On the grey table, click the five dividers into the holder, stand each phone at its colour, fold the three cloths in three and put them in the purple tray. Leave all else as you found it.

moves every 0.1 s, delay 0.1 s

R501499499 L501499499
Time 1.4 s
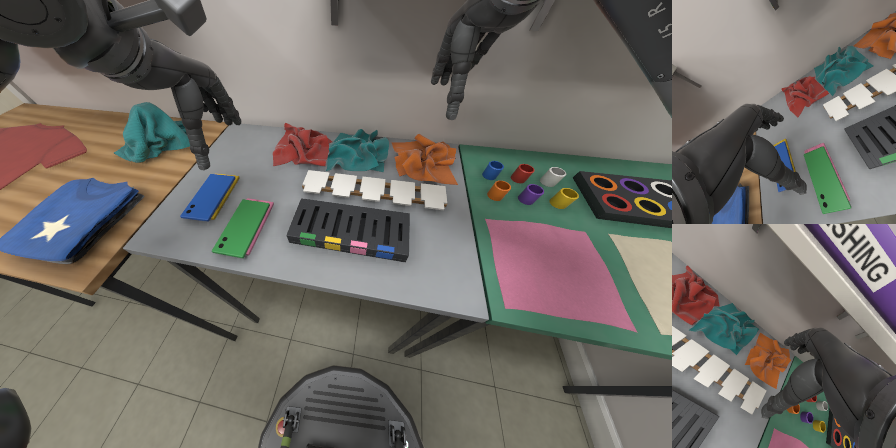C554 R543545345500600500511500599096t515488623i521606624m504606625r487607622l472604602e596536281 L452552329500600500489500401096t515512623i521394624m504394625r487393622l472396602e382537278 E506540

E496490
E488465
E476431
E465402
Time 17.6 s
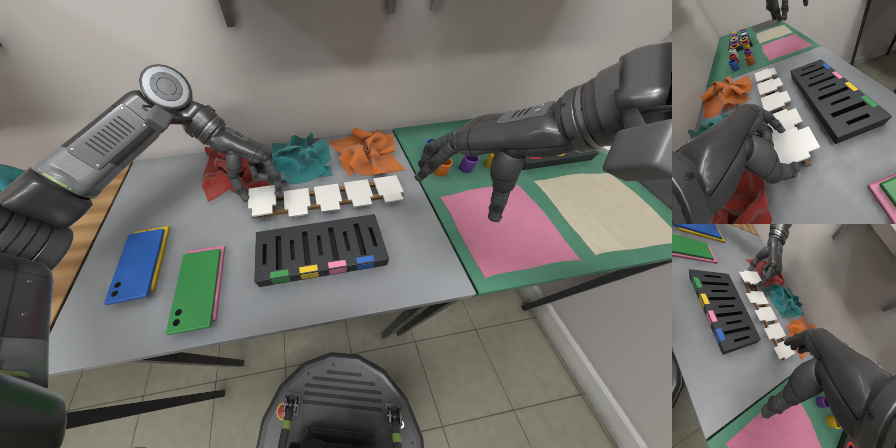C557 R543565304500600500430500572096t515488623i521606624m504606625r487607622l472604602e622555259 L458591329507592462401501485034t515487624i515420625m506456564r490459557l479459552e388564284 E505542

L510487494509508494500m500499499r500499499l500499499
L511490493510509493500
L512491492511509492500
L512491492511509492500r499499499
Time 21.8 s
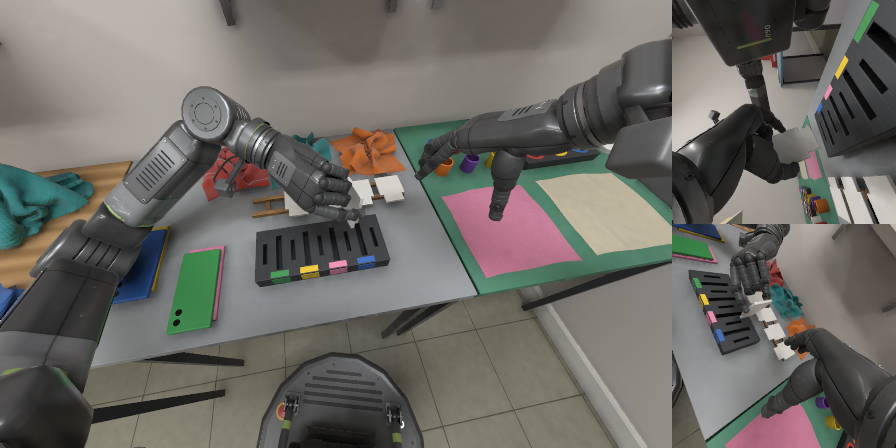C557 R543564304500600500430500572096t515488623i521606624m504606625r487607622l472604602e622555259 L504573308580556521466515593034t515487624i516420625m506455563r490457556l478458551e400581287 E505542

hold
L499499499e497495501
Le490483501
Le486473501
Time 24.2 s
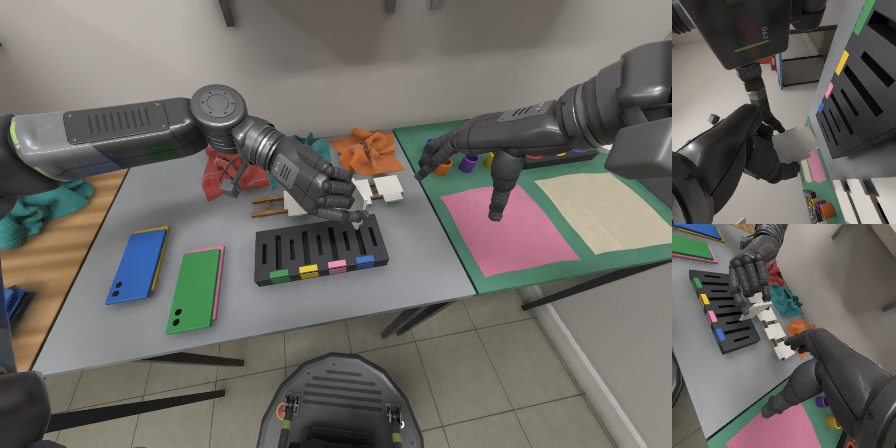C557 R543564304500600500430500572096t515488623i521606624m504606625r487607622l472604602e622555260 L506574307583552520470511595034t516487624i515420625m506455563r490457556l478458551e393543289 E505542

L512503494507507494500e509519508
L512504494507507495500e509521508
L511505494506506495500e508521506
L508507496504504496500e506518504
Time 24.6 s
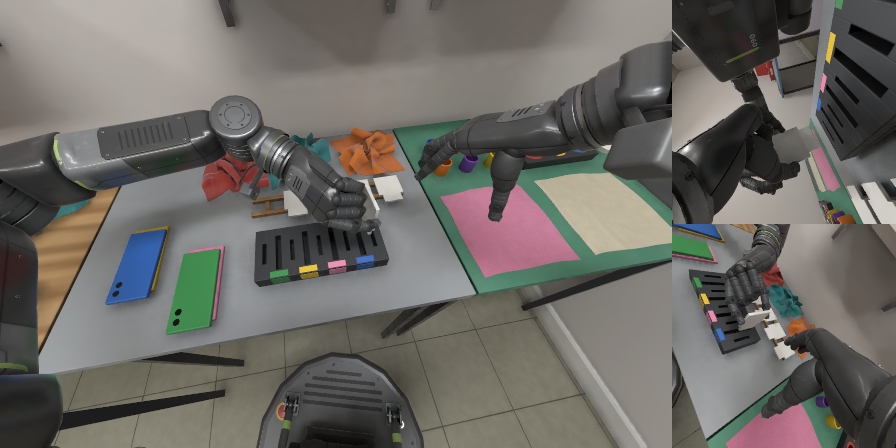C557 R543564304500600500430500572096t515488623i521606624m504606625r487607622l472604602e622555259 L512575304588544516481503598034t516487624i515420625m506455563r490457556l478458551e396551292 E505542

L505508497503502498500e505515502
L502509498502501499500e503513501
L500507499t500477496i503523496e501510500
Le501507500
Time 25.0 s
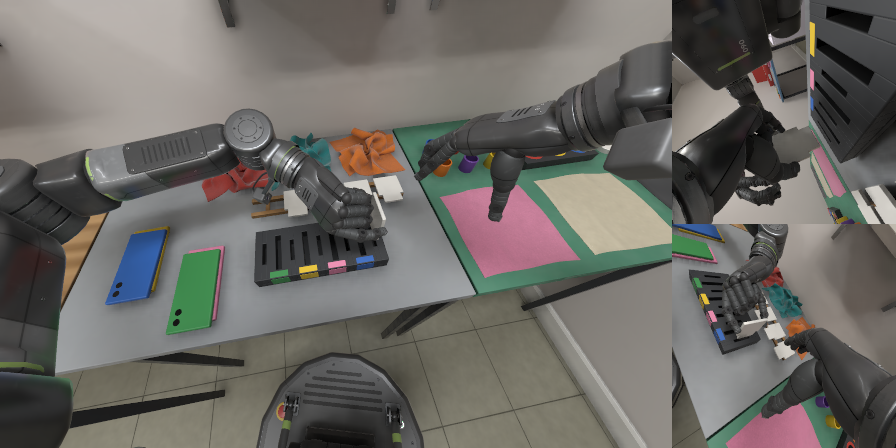C557 R543564304500600500430500572096t515488623i521606624m504606625r487607622l472604602e622555260 L514578304590541515484500599034t516487624i515420625m506455563r490457556l478458551e397556292 E505542

hold
L500499499
hold
hold
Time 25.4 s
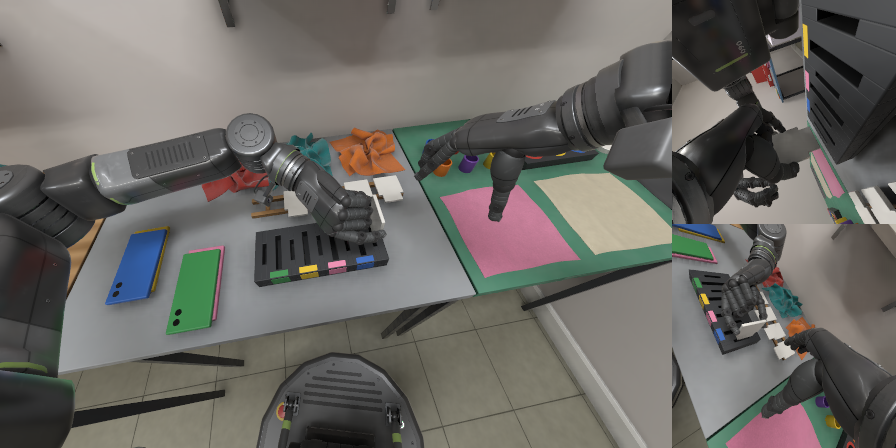C557 R543564304500600500430500572096t515488623i521606624m504606625r487607622l472604602e622555260 L514580304590540515484500599034t514487624i516420625m506455563r490457556l478458551e397558292 E505542

hold
L499500498499500501500
L498502497e500506499
L499503497e500509499
L499504498e500510499
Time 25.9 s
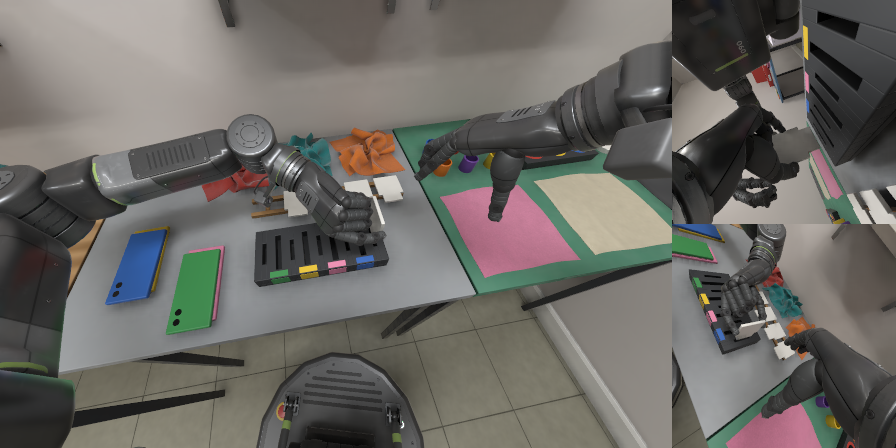C557 R543565304500600500430500572096t515488623i521606624m504606625r487607622l472604602e622555259 L514580304590541515484501599034t514487624i516420625m506455563r490457556l478458551e397558292 E505542

L500503499e501509500
L500502499e501508499
L500502499e501508499
L499502499e501508499
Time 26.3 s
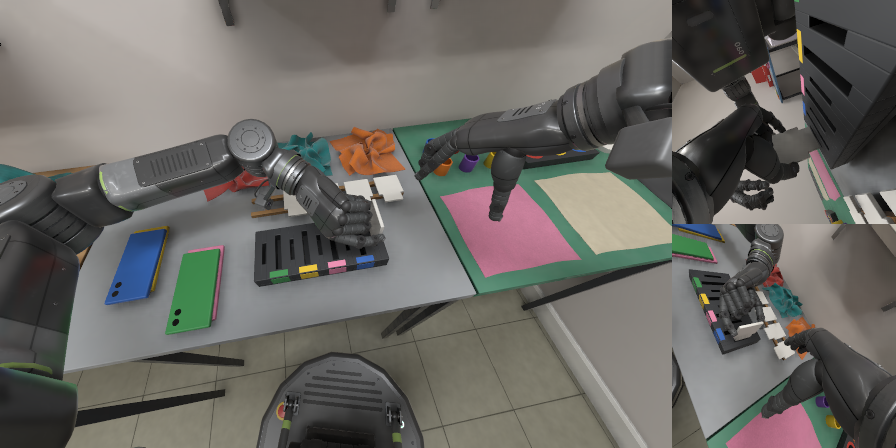C557 R543564304500600500430500572096t515488623i521606624m504606625r487607622l472604602e622555259 L514582303590542514484501599034t514487624i516420625m506455563r490457556l478458551e397562291 E505542

L499504499e501509499
L500503500e502509499
L500504499e502509499
L499504499e501509499
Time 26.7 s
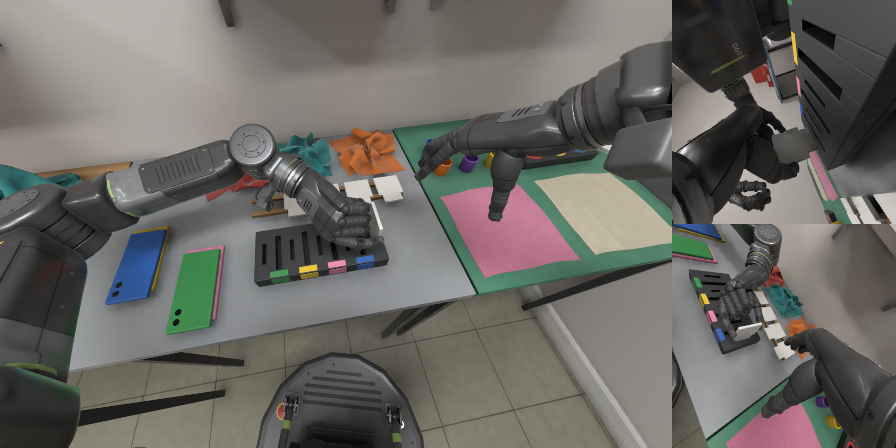C557 R543564304500600500430500572096t515488623i521606624m504606625r487607622l472604602e622555259 L514584303590541515484501599034t514487624i516420625m506455563r490457556l478458551e398566291 E505542

L499504499e501509499
L500503499t503477496e502509499
L500501499
hold
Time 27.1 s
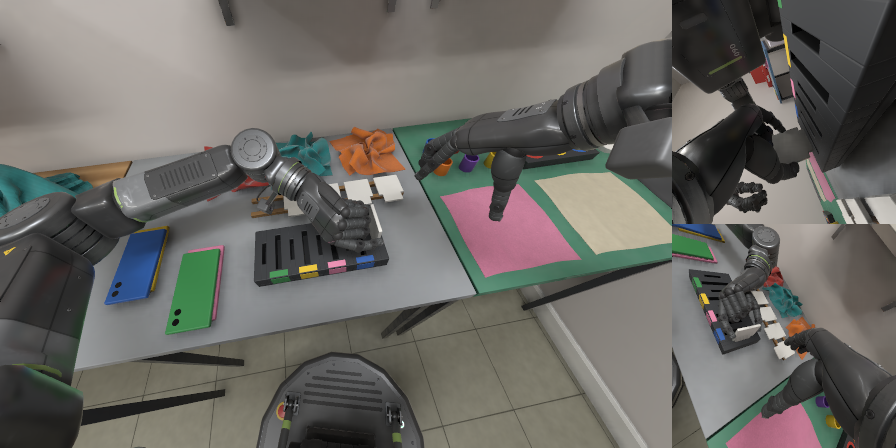C557 R543564304500600500430500572096t515488623i521606624m504606625r487607622l472604602e622555259 L513586303590541514484501599034t514487624i516420625m506455563r490457556l478458551e398569290 E505542

hold
hold
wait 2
L499499499
hold
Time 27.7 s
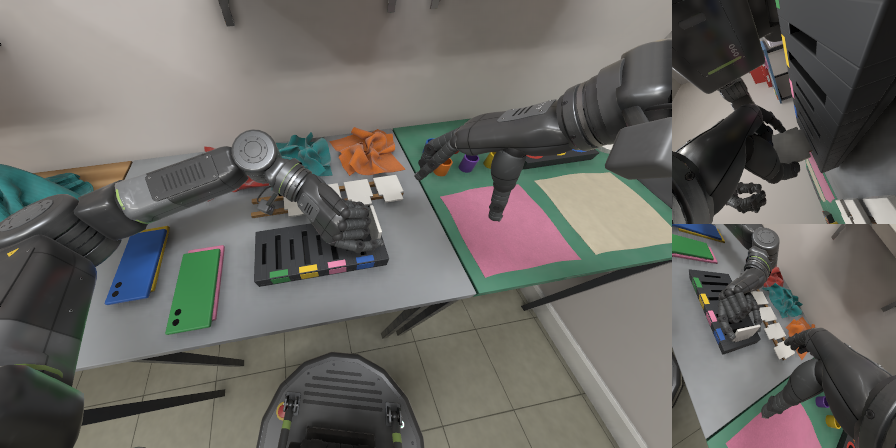C557 R543564304500600500430500572096t515488623i521606624m504606625r487607622l472604602e622555259 L513586303590541515484501599034t516487624i516420625m506455563r490457556l478458551e398570290 E505542

hold
hold
L499500500t502466492i503533492
L499501500t503458487i504541487
L500502499t504457486i505542486
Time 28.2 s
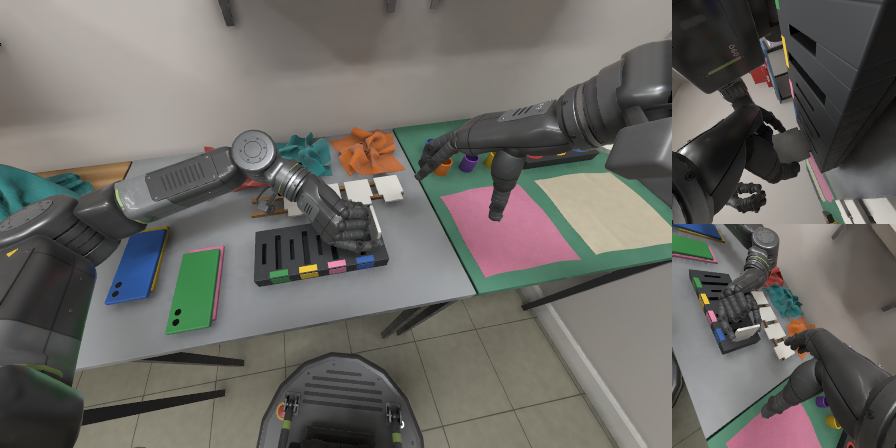C557 R543564304500600500430500572096t515488623i521606624m504606625r487607622l472604602e622555259 L513586303590541515484501599034t516487624i515420625m506455563r490457556l478458551e398570290 E505542

Lt504456486i507543486
L500501498
L499501498
L499502498
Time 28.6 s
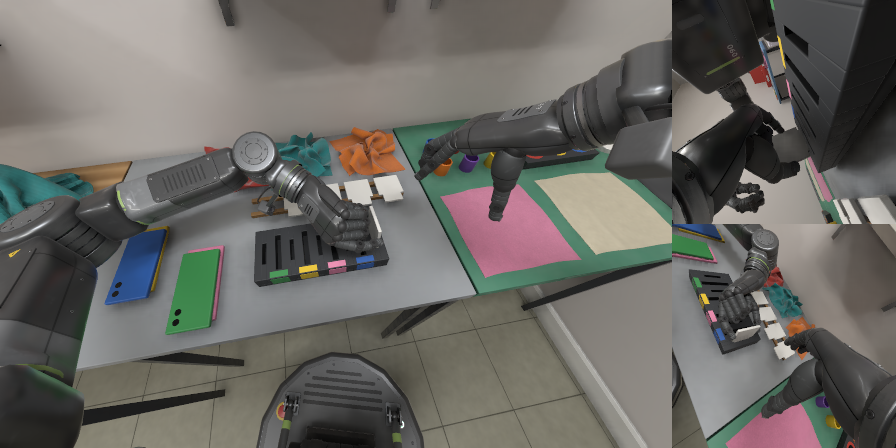C557 R543564304500600500430500572096t515488623i521606624m504606625r487607622l472604602e622555259 L513587303590541515484501599033t516486624i513420625m506455563r490457556l478458551e398570290 E505542

L500502499
L500501499
hold
hold
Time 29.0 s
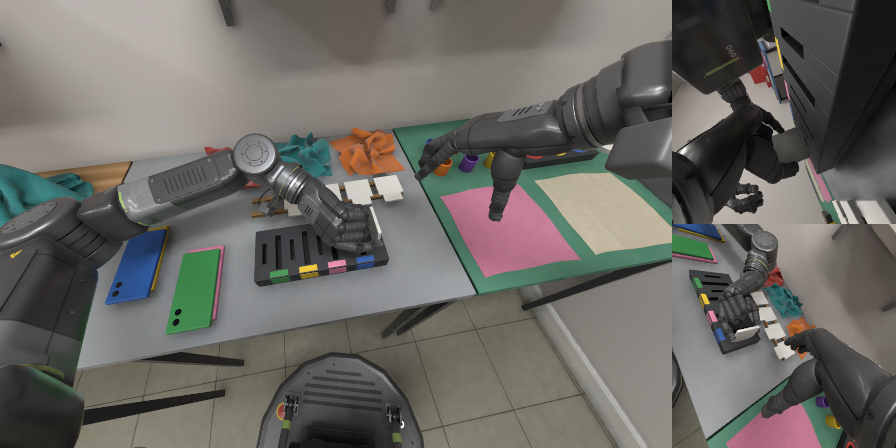C557 R543564304500600500430500572096t515488623i521606624m504606625r487607622l472604602e622555260 L513588303590541515484501599033t514486624i513420625m506455563r490457556l478458551e398571290 E505542

L500499499t502477496i504523496
L500498499t501500500i500501500
L500498499t500501500i500499500
Lt500501500i500498500
Lt500501500i500498500
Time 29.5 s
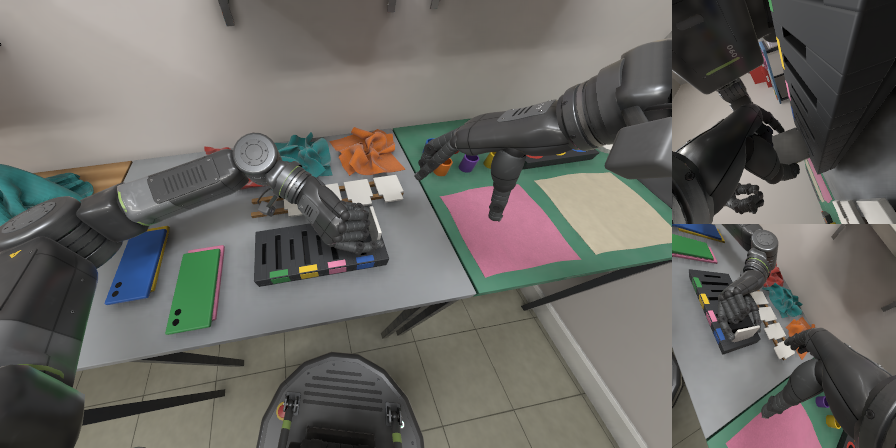C557 R543564304500600500430500572096t515488623i521606624m504606625r487607622l472604602e622555259 L513587303590541514484501599037t514489624i513418625m506455563r490457556l478458551e398570290 E505542

Lt500501500i500498500
Lt501508499i501493500m500501504r500500503l501502502
Lt501509500i501490500m500501507r500501503l501502503
Lt501507500i502494500m500502507r500502507l501502506
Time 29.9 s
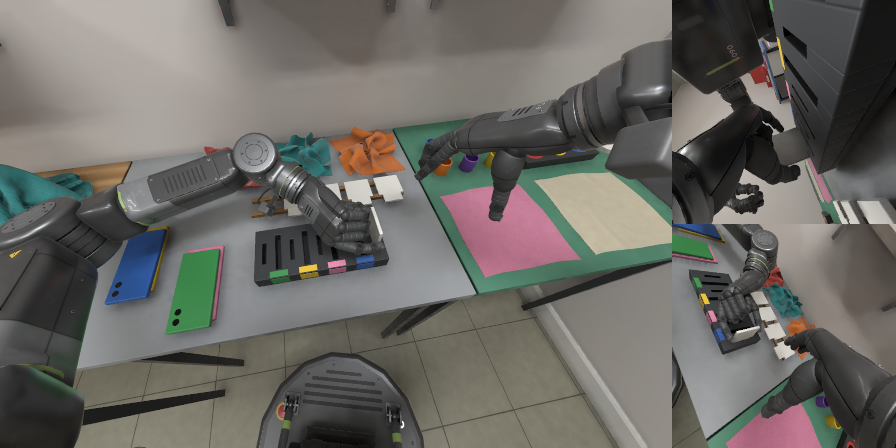C557 R543564304500600500430500572096t515488623i521606624m504606625r487607622l472604602e622555260 L513587303590541515484501599044t514493624i513413625m506456565r490458557l478459552e398570290 E505542

Lt500502500i501499500m500500506r500501504
Lm500500504l500501503
L499498499t500499500m500499503r500500502l500500502
R499500499 L499495499e504509497
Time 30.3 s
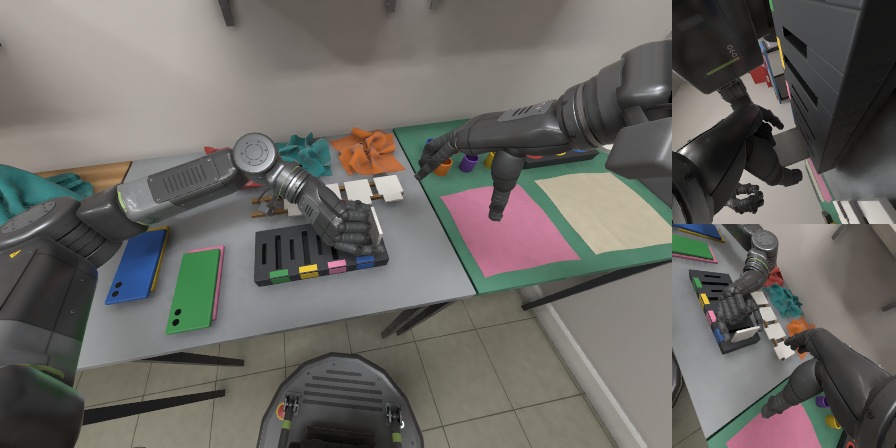C557 R543564304500600500430500572096t515488623i521606624m504606625r487607622l472604602e622555259 L513587303590541515484501599049t515497624i515409625m506457573r490459562l478461557e398570290 E505542

Re500497495 L500492499r500500502l501500502e507516494
R500500499e501495493 L500490499r500500502e509515492
Re501493491 L500487499e510510491
Re501491490 L500485499e511505490
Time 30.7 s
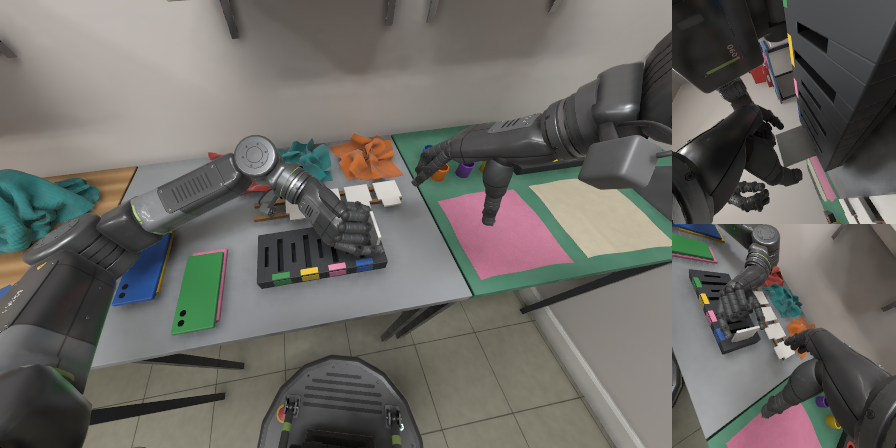C555 R543569307500600500430500572096t515488623i521606624m504606625r487607622l472604602e622558260 L514588306590541514484501599049t515497624i515409625m506456574r490459565l479461559e402581290 E505542

Re501490489 L500483499r500501501e511501490
Re501489488 L499482499e511497489
Re500487487 L499480499e512494489
Re500486487 L500479499e512491489
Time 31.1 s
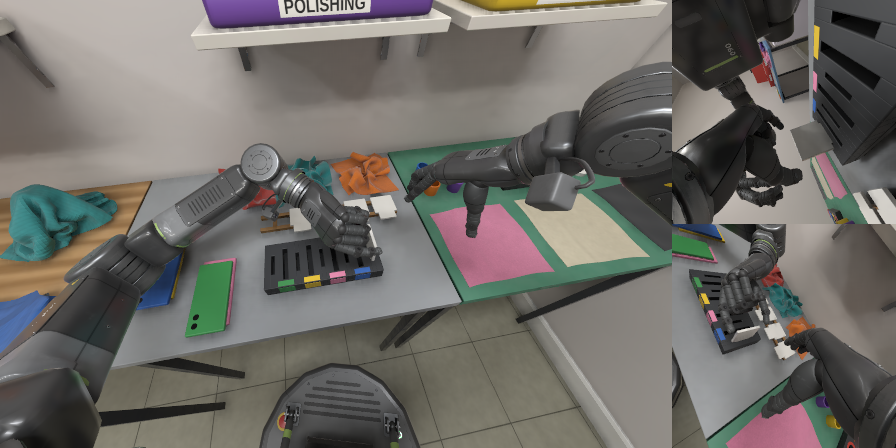C553 R543578312500600500430500572096t515488623i521606624m504606625r487607622l472604602e623563261 L514590311590541514484501599049t515497624i515409625m506456574r490460566l479461560e406589292 E505542

Re500485487 L500479499e512490490
Re500485488 L500479500e512489491
Re499486489 L500479500e512489491
Re499486490 L500479499e512487491
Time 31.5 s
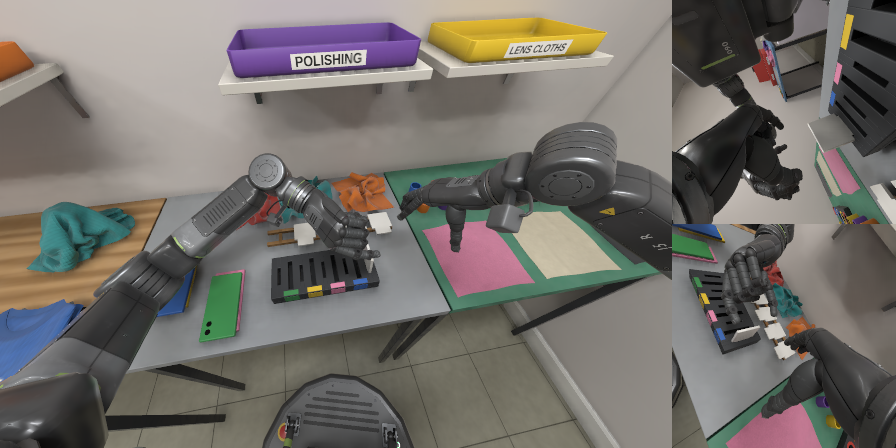C549 R544591320500600500430500572096t515488623i521606624m504606625r487607622l472604602e623568262 L515593319590541514484501599049t515497624i515409625m506456574r490460566l479461560e413597294 E505542

R499499499e499486490 L499480499e511487491
Re499487492 L499482499e510489492
R499499499e499489493 L500484500e510491494
Re499490495 L500486500e509492495
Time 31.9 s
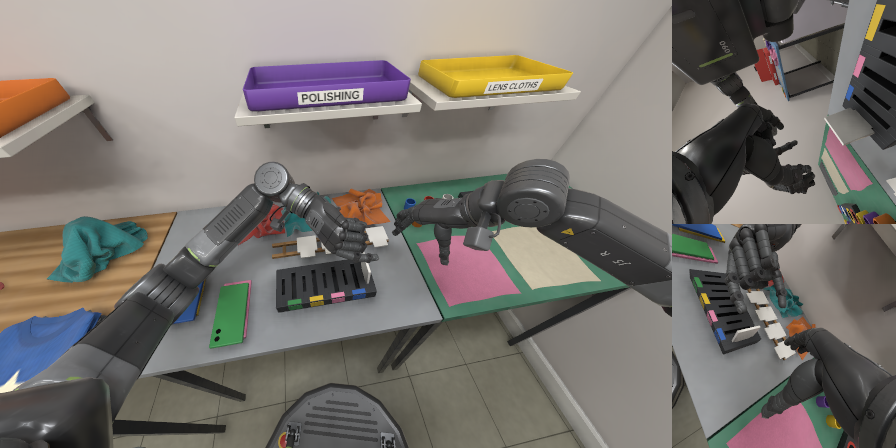C547 R545600324500600500430500572096t515488623i521606624m504606625r487607622l472604602e623572264 L515595323590541514484501599049t515497624i515409625m506456574r490460566l479461560e417602296 E505542

R499498499e499492496 L499488499e508494495
R499497499e500494497 L499491499e508497495
Re500496498 L499494499e509501496
Le507503497
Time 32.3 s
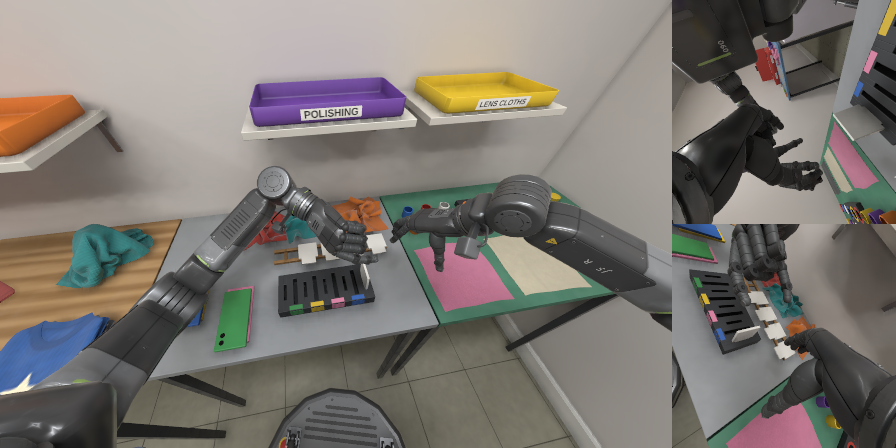C546 R545605326500600500430500572096t515488623i521606624m504606625r487607622l472604602e623574264 L515596326590541514484501599049t515497624i515409625m506456574r490460566l479461560e421604296 E505542

hold
hold
hold
B502507493
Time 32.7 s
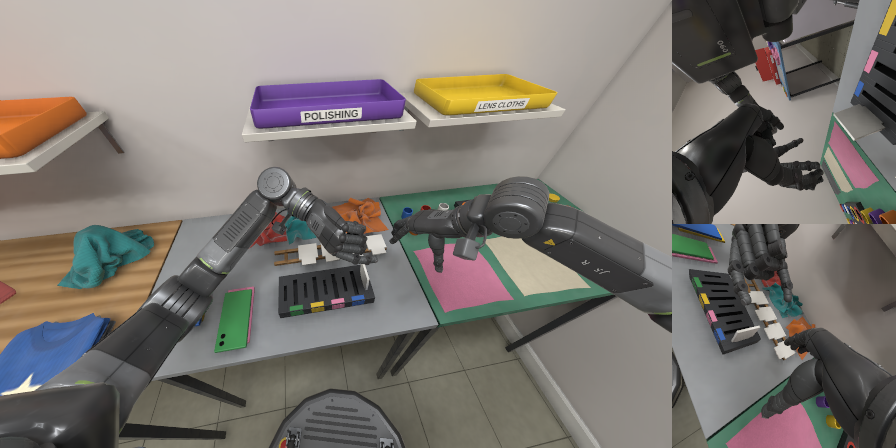C546 R545606327500600500430500572096t515488623i521606624m504606625r487607622l472604602e623574264 L515596326590541514484501599049t515497624i515409625m506456574r490460566l479461560e422606295 E505542

B507520479
L497499500500500500500 B512535465
B516543457
B516544456
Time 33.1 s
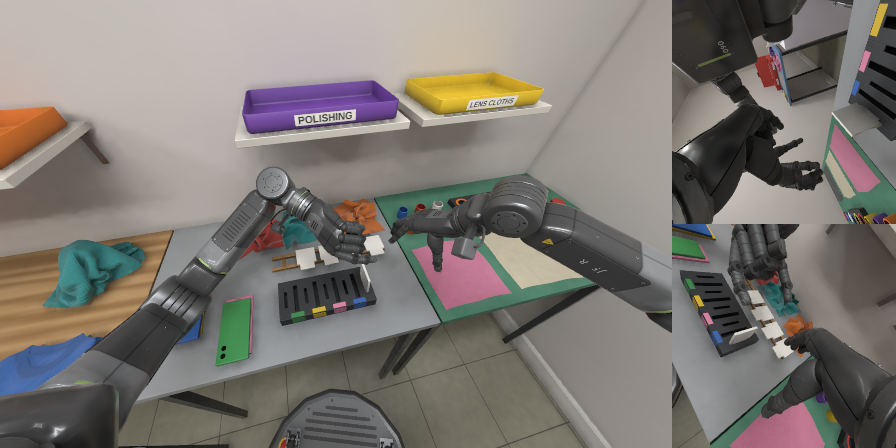C546 R543606327500600500430500572096t515488623i521606624m504606625r487607622l472604602e623574267 L514596326590542514484501599049t515497624i515409625m506456574r490460566l479461560e421606293 E505542

B513537463
B508523477
hold
hold
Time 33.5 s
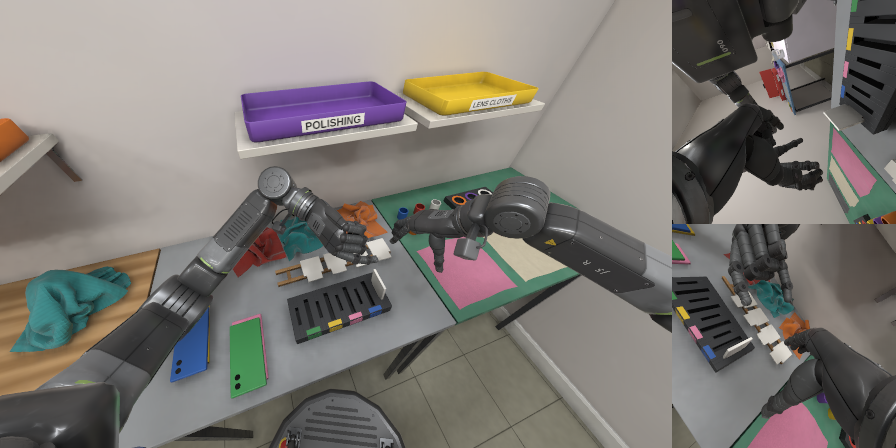C546 R546606326501600500430500572096t515488623i521606624m504606625r487607622l472604602e626573262 L517596325590541514484501599049t515497624i515409625m506456574r490460566l479461560e425605294 E505542

hold
hold
hold
hold
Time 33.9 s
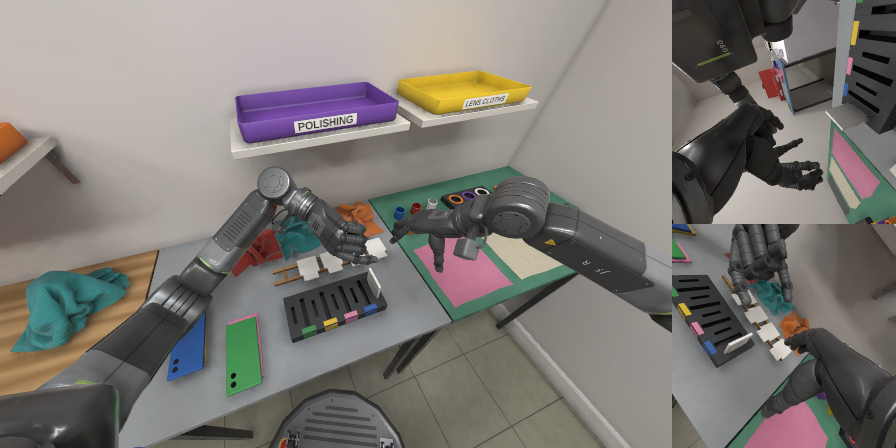C546 R545606327500600500430500572096t515488623i521606624m504606625r487607622l472604602e623574264 L515596326590542514484501599049t515497624i515409625m506456574r490460566l479461560e422606295 E505542

hold
hold
hold
hold
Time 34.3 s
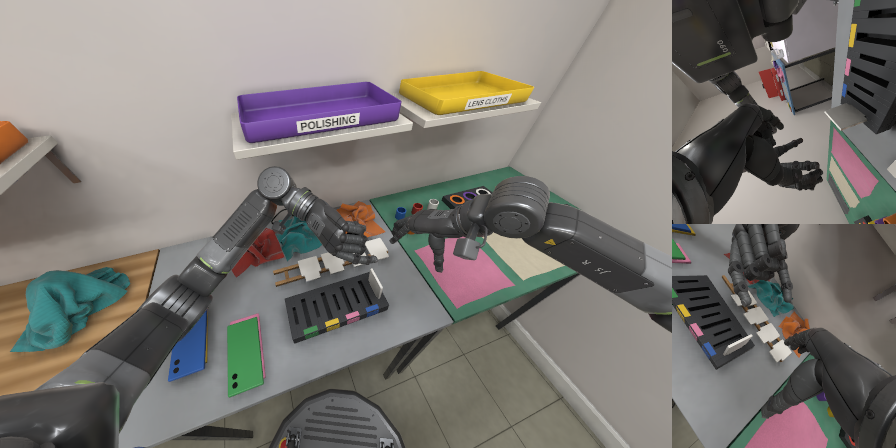C546 R545606327500600500430500572096t515488623i521606624m504606625r487607622l472604602e623574264 L515596326590542514484501599049t515497624i515409625m506456574r490460566l479461560e422605295 E505542

hold
Le491492503
Le481481507
Le477475509
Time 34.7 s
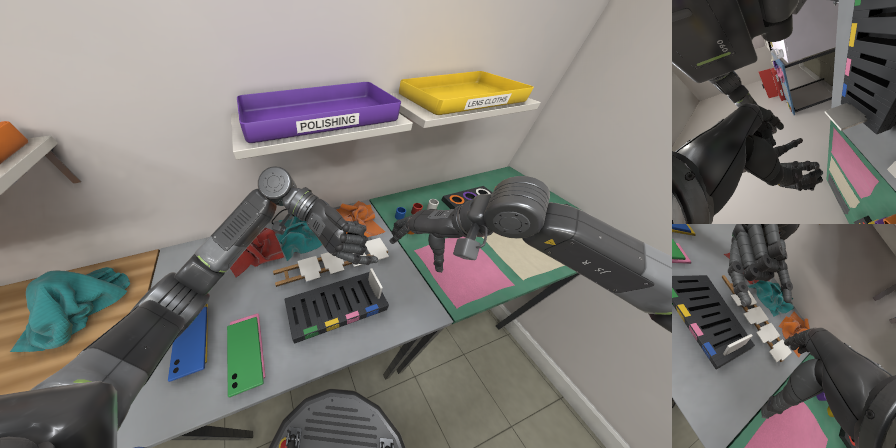C546 R545606327500600500430500572096t515488623i521606624m504606625r487607622l472604602e623574264 L516596326590542514484501599049t515497624i515409625m506456574r490460566l479461560e421604296 E505542

Le479474509
Le481473509
Le483472508
Le486472508
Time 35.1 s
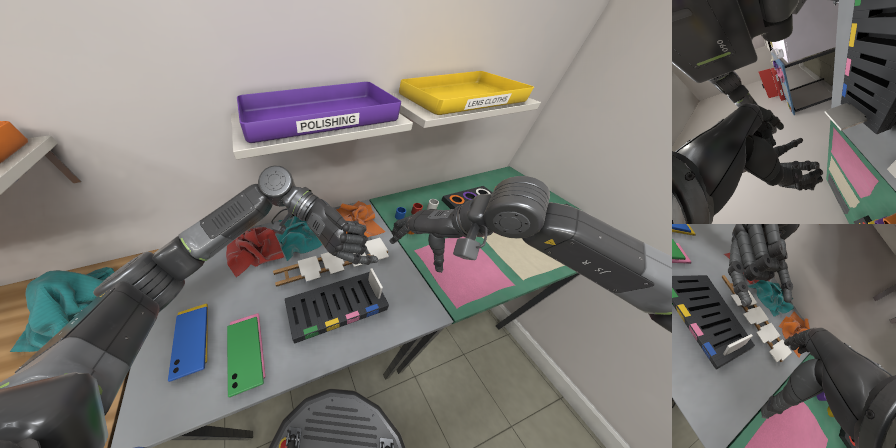C546 R545606327500600500430500572096t515488623i521606624m504606625r487607622l472604602e623574264 L516596326590542514484501599049t515497624i515409625m506456574r490460566l479461560e410590300 E505542

Le488472507
Le491472507
Le492471506
Le495478505
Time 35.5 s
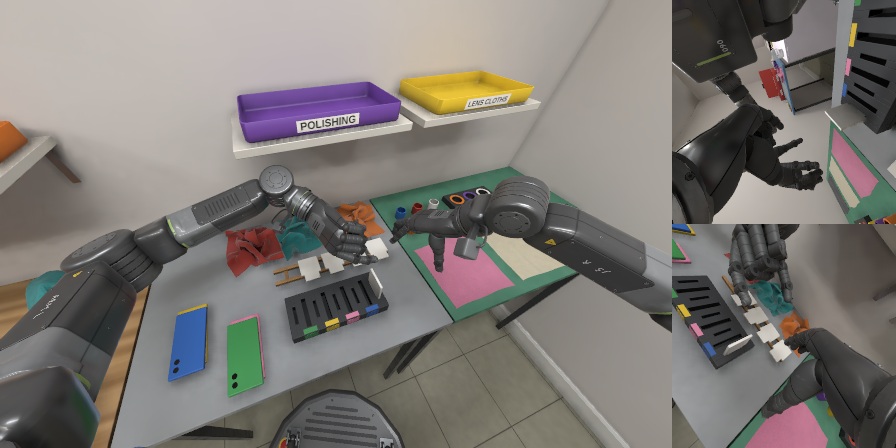C546 R545606327500600500430500572096t515488623i521606624m504606625r487607622l472604602e623574264 L516596326590542514484501599049t515497624i515409625m506456574r490460566l479461560e407581303 E505542

hold
hold
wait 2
E501504
E505519
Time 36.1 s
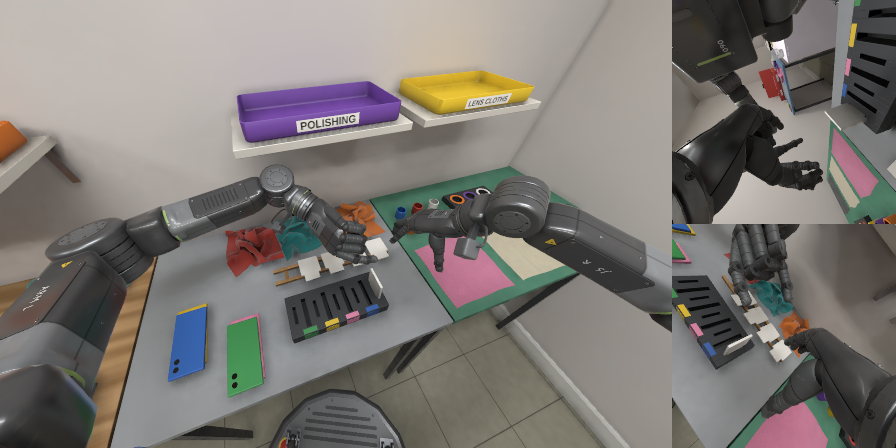C546 R545605326500600500430500572096t515488623i521606624m504606625r487607622l472604602e623574264 L515596326590542514484501599049t515497624i515409625m506456574r490460566l479461560e405575304 E505542

E510539
E513550
E510541
hold
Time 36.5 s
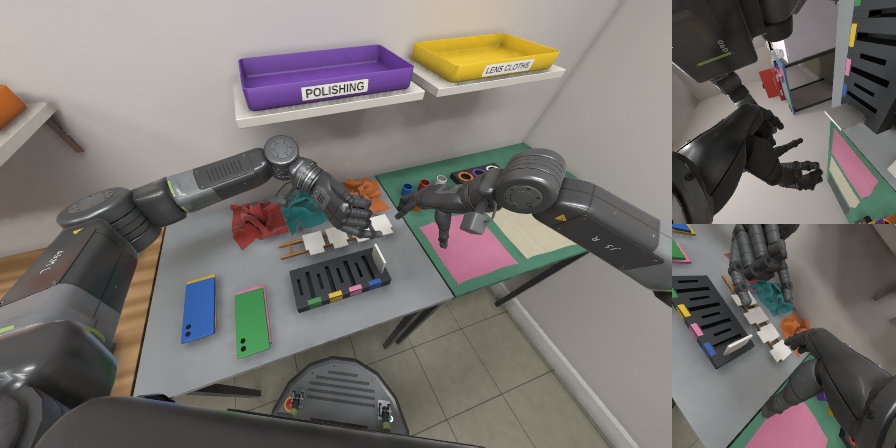C553 R548603326500600500433500574096t515488623i521606624m504606625r487607622l472604602e624571261 L519593327590542511487501599049t515497624i515409625m506456574r490460566l479461560e408573308 E507549

hold
hold
hold
hold
hold
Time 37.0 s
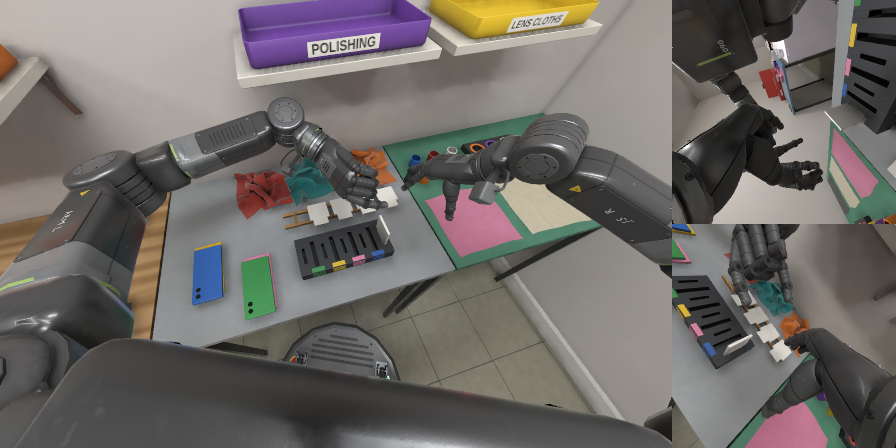C558 R550601327500600500434500575096t515488623i521606624m504606625r487607622l472604602e625569260 L521592327590542510489501599049t515497624i515409625m506456574r490460566l479461560e409571311 E508554

L497500500498498501500t500498500i500502500
L496502501496496503500e497503497
L494504501494494504500t500492500i500508500m500500499r500500499l500500499e496506496
L492505502492492505500t500498500i500503500m500500501r500499500l500499500e493504495
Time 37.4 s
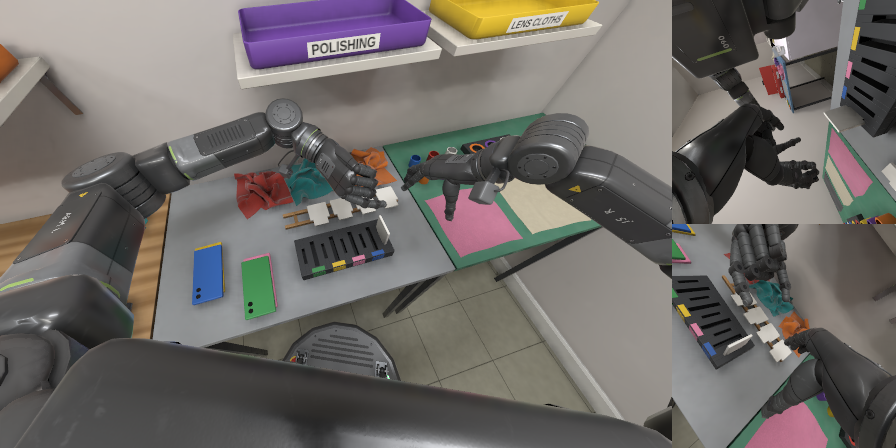C558 R550601327500600500434500575096t515488623i521606624m504606625r487607622l472604602e625570260 L520593328589545511485504599046t515495624i515411625m506456574r490460566l479461560e409572311 E508554

L491506503490491506500t500495500i500505500m500501500
L491506503490490507500t500499500i500499500m500500501r500500501l500500501
L491507503489490508500t500499500
L491506503489490507500t500501500i500499500
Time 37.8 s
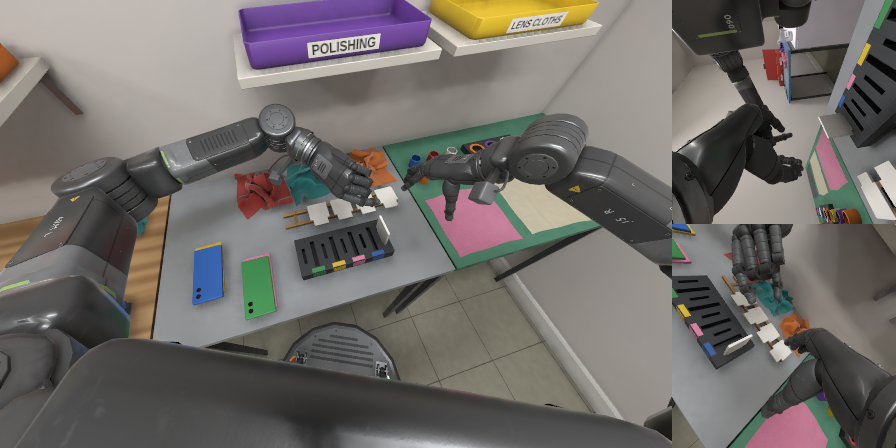C558 R550601327500600500434500575096t515488623i521606624m504606625r487607622l472604602e625569260 L516596330582555516470516594039t515490624i515416625m506457574r490460566l479461560e405572309 E508554

L491506504489490507500
L490507504489490507500
L491507504490490507500
L491506503490490507500
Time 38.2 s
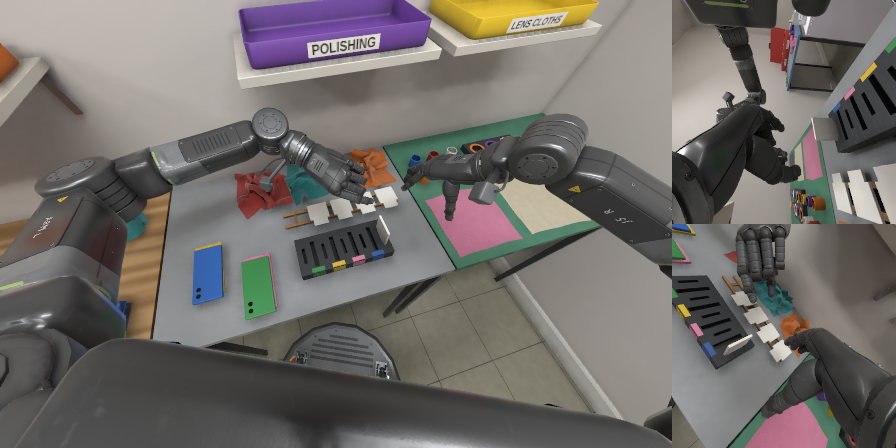C558 R550601327500600500434500575096t515488623i521606624m504606625r487607622l472604602e625569260 L512600332573566517455528585041t515491624i515415625m506456574r490460567l478461560e402571307 E508554

L491506503489490507500e494490499
L491507504489490507500
L491507504489490508500
L491507504490490508500
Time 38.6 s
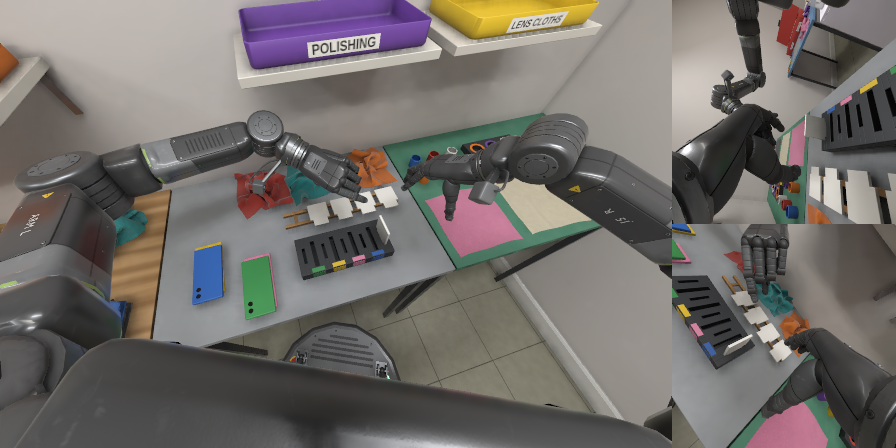C558 R550601327500600500434500575096t515488623i521606624m504606625r487607622l472604602e625569260 L507604334561578515437535570041t515491624i515415625m506456574r490460567l478461560e399567307 E508554

L491507504490490507500
L491506504489490507500
L491507504489490507500
L491507505489490507500
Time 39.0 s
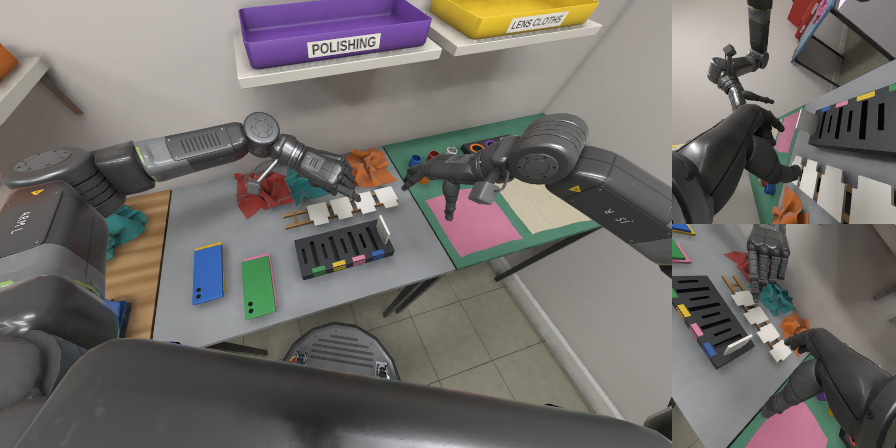C558 R550601327500600500434500575096t515488623i521606624m504606625r487607622l472604602e625569260 L504607336551585511426537556041t515491624i515415625m506456574r490460567l478461560e398565306 E508554

L491507505490490507500
L491507505490490508500
L491507504489490508500e500490502
L492507504489490507500e501490502
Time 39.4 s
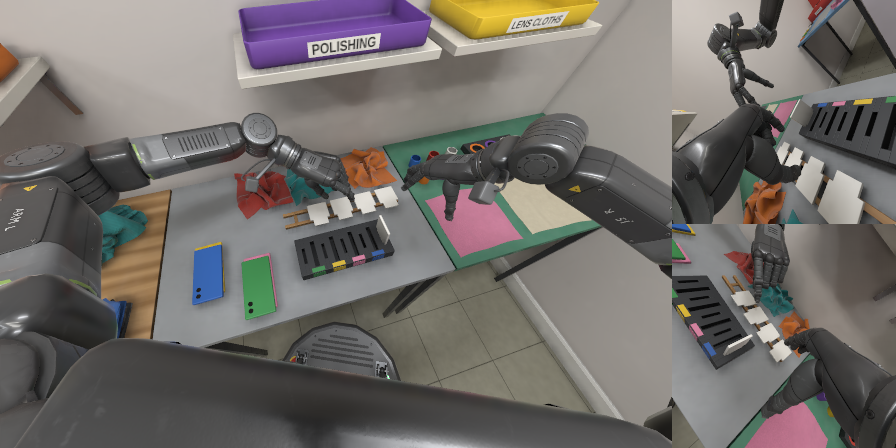C558 R550601327500600500434500575096t515488623i521606624m504606625r487607622l472604602e625569260 L499611338540592504414536538041t515491624i515415625m506456574r490460567l478461560e398562306 E508554

L491507505489490507500
L491507505490490507500
L491508504490490507500
L491508505489490508500
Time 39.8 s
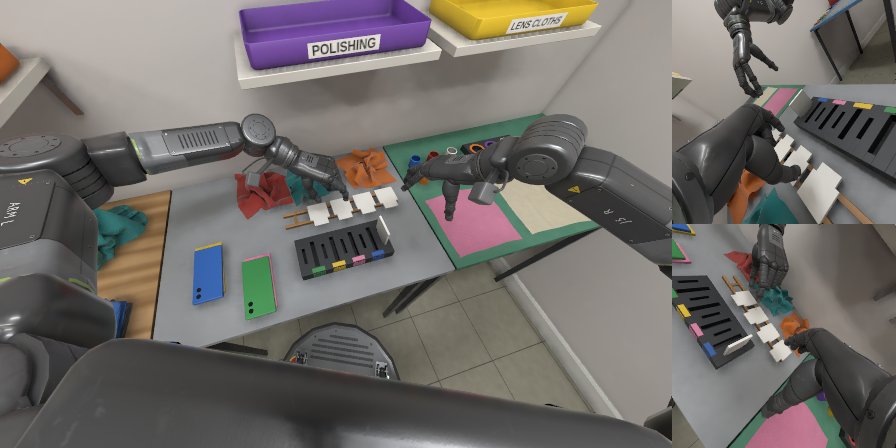C558 R550602327500600500434500575096t515488623i521606624m504606625r487607622l472604602e625570260 L495615340530595494407531519041t515491624i515415625m506456574r490460567l478461560e398559307 E508554

L491507505489490508500
L492507505490490507500
L491508505490490507500
L491508505489490507500e505493504
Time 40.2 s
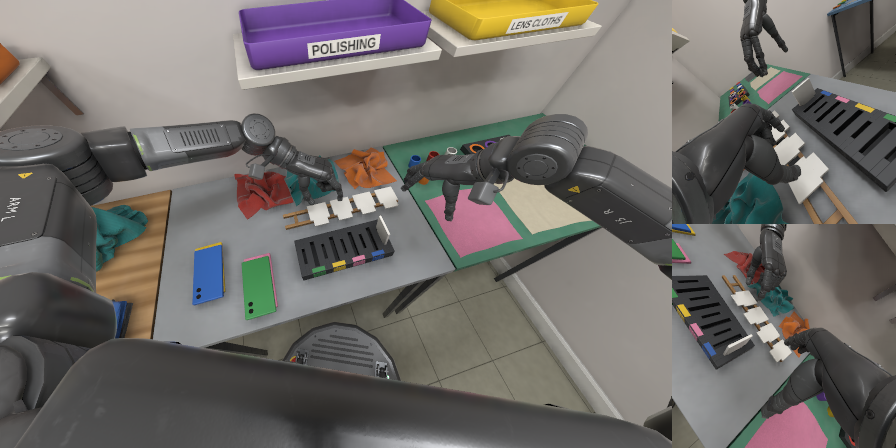C558 R550602327500600500434500575096t515488623i521606624m504606625r487607622l472604602e625570260 L491619342521596482402521499041t515491624i515415625m506456574r490460567l478461560e399557308 E508554

L491508505489490507500
L491507505490490508500
L491509504490490507500
L492510504491491506500
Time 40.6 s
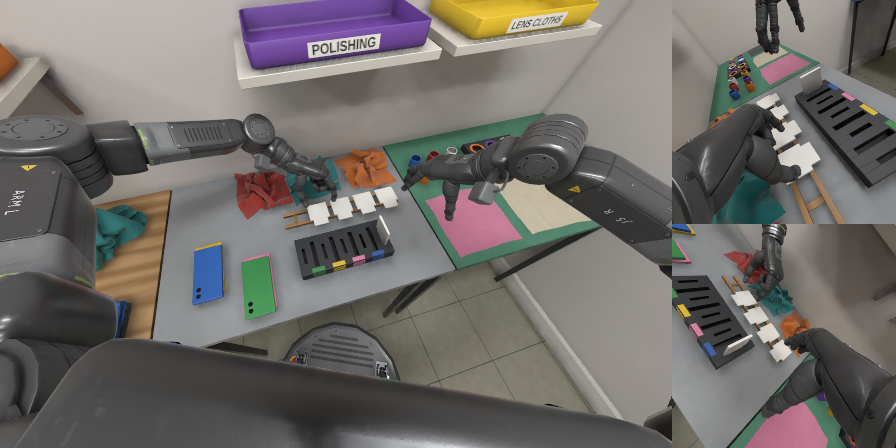C558 R550601327500600500434500575096t515488623i521606624m504606625r487607622l472604602e625569260 L487623344514594469402509482041t515491624i515415625m506456574r490460567l478461560e401555309 E508554

L493514503493494505500
L496516502495496504500
L498516500
L499513500
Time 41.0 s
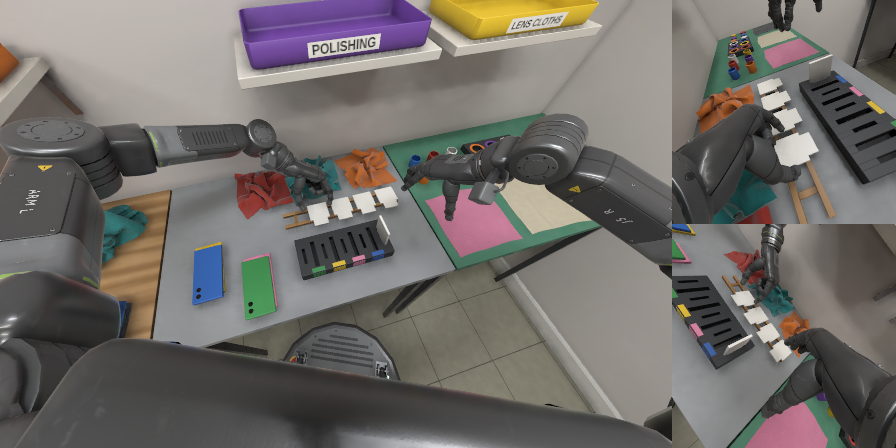C558 R550601327500600500434500575096t515488623i521606624m504606625r487607622l472604602e625569260 L485629345511591461404500473041t515491624i515415625m506456574r490460567l478461560e403556311 E508554

L500509500
L500506499
L500505499
L500503499500499500500e502499501
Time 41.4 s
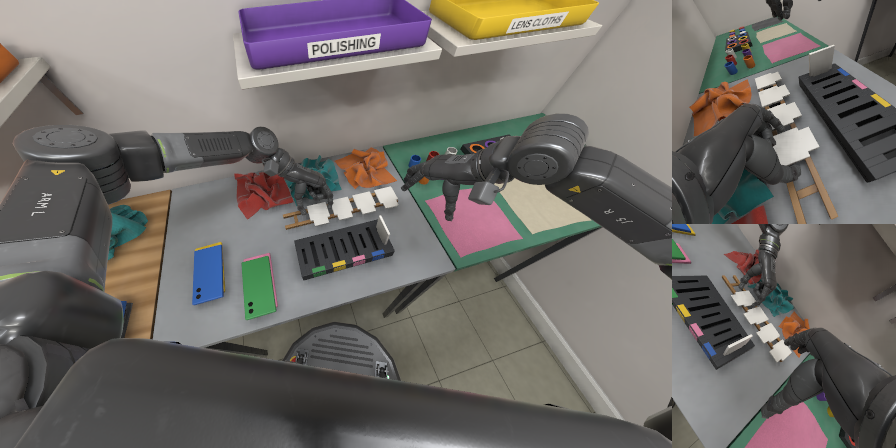C558 R550601327500600500434500575096t515488623i521606624m504606625r487607622l472604602e625569260 L485634345511591461404500473041t515491624i515415625m506456574r490460567l478461560e405560311 E508554

L500503499
L500502499
hold
hold
